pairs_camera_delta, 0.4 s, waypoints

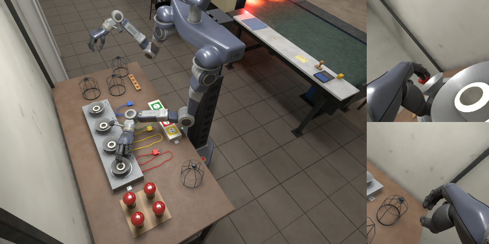R -538 -451 1393, -33 74 59, -73 20 -66, 20, tips 15 29 124, 24 65 126, 7 64 125, -10 40 66, -21 39 59. L -313 186 1149, -5 100 7, 3 -7 100, 65, tips 15 -9 124, 23 -88 126, 6 -89 125, -10 -40 66, -22 -39 59. Base. Camera 1117, 6 -62 -78

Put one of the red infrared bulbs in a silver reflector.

R: position x=+0 y=+0 z=+0 grip=+1 thumb thumb_x=+1 thumb_y=+0 thumb_z=+0 index index_x=+0 index_y=+0 index_z=+0 middle middle_x=+0 middle_y=+0 middle_z=+0 ring ring_x=+0 ring_y=+0 ring_z=-1 little little_x=+0 little_y=+0 little_z=+0 | L: position x=+2 y=-22 z=-7 rotation rx=+0.7 ry=+0.8 rz=+0.4 grip=+10 thumb thumb_x=+1 thumb_y=+9 thumb_z=-1 index index_x=+0 index_y=+0 index_z=+0 middle middle_x=+0 middle_y=+0 middle_z=+0 ring ring_x=+0 ring_y=+0 ring_z=+0 little little_x=+0 little_y=+0 little_z=+1 | base forward=+0 left=+0 turn_left=+0.0
